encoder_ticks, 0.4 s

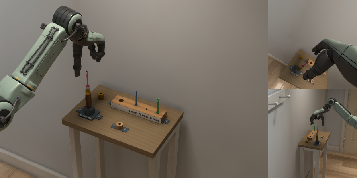R joints 19 21 105 9 -89 -9, 665 -142 224, 2 3 -100, 99 -10 2, 96, tips 20 -4 149, 28 115 152, 7 106 149, -14 49 79. Torso joints 712. Camera -495 -789 1044, 76 31 -58, 38 -92 1
2262,2291,3238,2155,1036,1942,96,20,-4,149,28,115,152,7,106,149,-14,49,79,712

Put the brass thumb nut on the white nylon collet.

2262,2294,3233,2156,1038,1940,115,19,-10,148,30,123,150,8,122,150,-14,48,79,712
